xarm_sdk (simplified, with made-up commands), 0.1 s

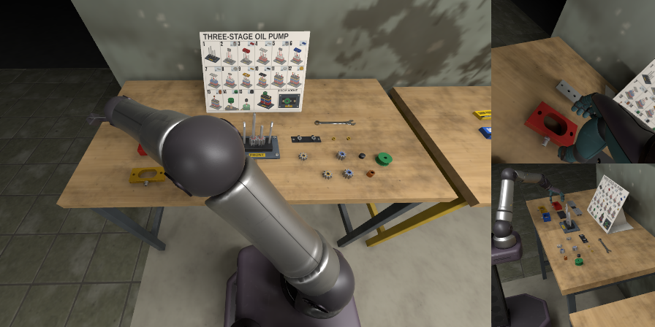R 491 482 67, 0 0 -100, 99 11 0, 70, tips 15 4 124, 20 89 126, 4 89 125, -13 90 121, -28 92 108. Camera 14 157 593, 57 1 -82, 2 -100 0
arm.set_servo_cartesian([490.7, 482.2, 67.5, -180.0, 0.1, 96.5])
arm.set_gripper_position(624)
arm.move_thumb(14.7, 3.9, 124.3)
arm.move_index(20.5, 89.5, 125.5)
arm.move_middle(3.6, 89.1, 125.2)
arm.move_ring(-12.6, 90.0, 121.3)
arm.move_little(-27.7, 91.7, 108.4)

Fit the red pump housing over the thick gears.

arm.set_servo_cartesian([492.1, 486.2, 38.4, -180.0, -0.2, 96.5])
arm.set_gripper_position(627)
arm.move_thumb(14.6, 4.0, 124.3)
arm.move_ring(-12.6, 90.1, 121.3)
arm.move_little(-27.6, 91.8, 108.6)
